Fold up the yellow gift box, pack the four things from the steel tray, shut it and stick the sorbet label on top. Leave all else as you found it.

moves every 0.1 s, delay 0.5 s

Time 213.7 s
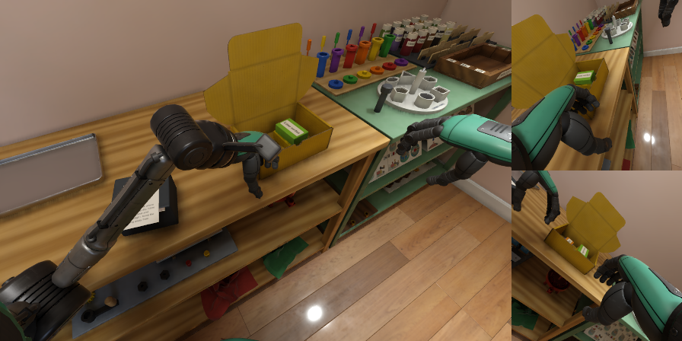C549 R571579320488593534445465576055t515512624i521582625m504582626r487582622l473585609e627534210 L503590322527596498460509409060t515491625i521415626m504416625r488415622l472413609e420596268 E509543

B503493508
L500500500 B507484518
B512473529
B517464540
B521456549
B524450556
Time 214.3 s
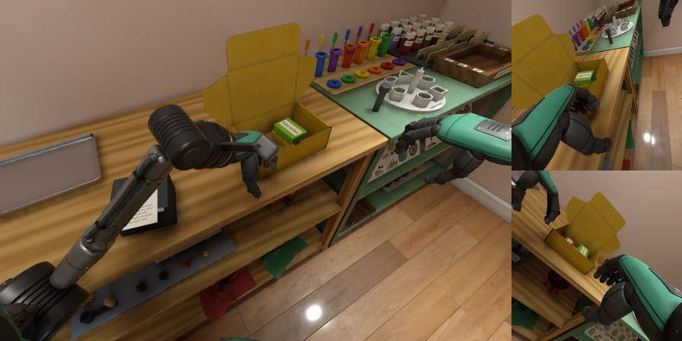C549 R571579320488593534445465576055t515512624i521582625m504582626r487582622l473585609e627534210 L503590322527596498460509409060t515491625i521415626m504416625r488415622l472413609e420596268 E509543

B527445562
B530441567
B532438571
B533436573
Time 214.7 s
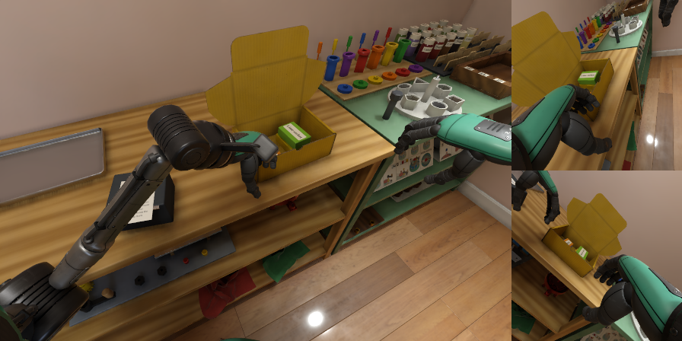C549 R571579320488593534445465576055t515512624i521582625m504582626r487582622l473585609e627534210 L503590322527596498460509409060t515491625i521415626m504416625r488415622l472413609e420596268 E509543

B533436573
B532438571
B530441568
B527445563
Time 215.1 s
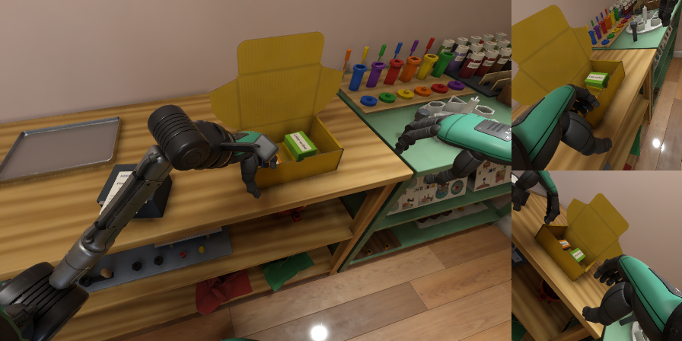C549 R571579320488593534445465576055t515512624i521582625m504582626r487582622l473585609e627534211 L503590322527596498460509409060t515491625i521415626m504416625r488415622l472413609e420596268 E509543

B524450557
B521456549
B517464541
B513472531
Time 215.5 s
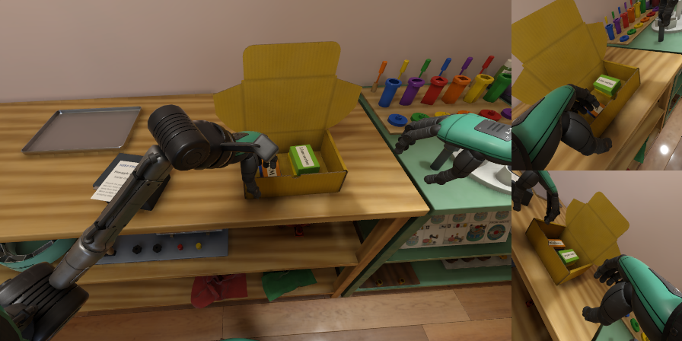C549 R571579320487593534445465576055t515512624i521582625m504582626r487582622l473585609e626534210 L503590322526596498460509409060t515491625i521415626m504416625r488415622l472413609e419596267 E509543

B508482521
B504491510
hold
hold
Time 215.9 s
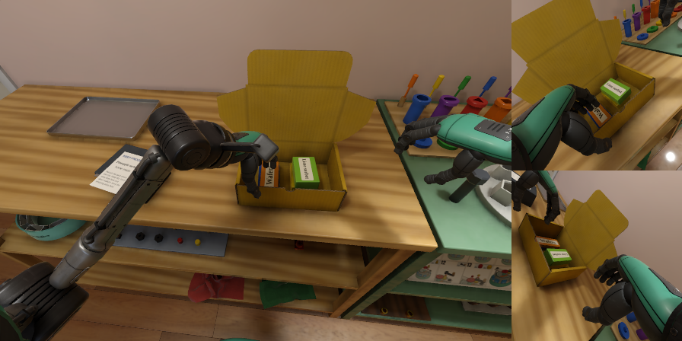C549 R571579320487593534445465576055t515512624i521582625m504582626r487582622l473585609e626534210 L503591322526596498460509409060t515491625i521415626m504416625r488415622l472413609e419596267 E509543

hold
hold
hold
R506504513502495504500t500504500i500496500m500495500r500495500l500497500 Lt500496500i500504500m500504500r500504500l500504500
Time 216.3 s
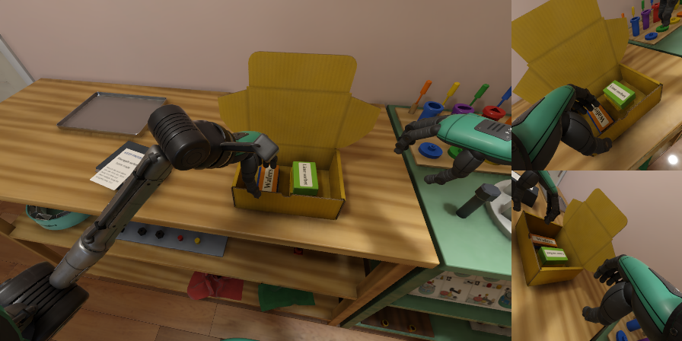C549 R571579320487593534445465576055t515512624i521582625m504582626r487582622l473585609e626534210 L503591322526596498460509409060t515491625i521415626m504416625r488415622l472413609e419596267 E509543

R511508527505490508500t500510500i500490500m500489500r500490500l500491500 L500501500t500490500i500509500m500510500r500510500l500510500
R514510535507488511500t500512500i500488500m500488500r500488500l500489500 L501506500t500489500i500511500m500512500r500512500l500511500
R515511536507489511500t500511500i500488500m500488500r500488500l500490500 L503512500t500489500i500512500m500512500r500512500l500510500
R513510536508489511500t500508500i500496500m500494500r500495500l500491500 L503515499t500492500i500506500m500505500r500505500l500504500
